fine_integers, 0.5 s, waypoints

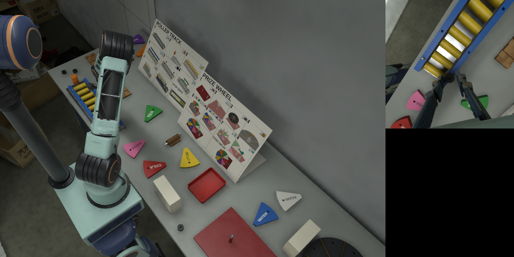R 253 400 75, 1 0 -100, 61 79 1, 34. Base. Camera -43 -543 1223, 37 46 -80, 79 -62 1
25298,39972,7474,10089,29682,59,3375,0,0,0

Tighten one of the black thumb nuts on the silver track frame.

25225,39887,7446,-7812,30358,-80,3379,-20,14,1
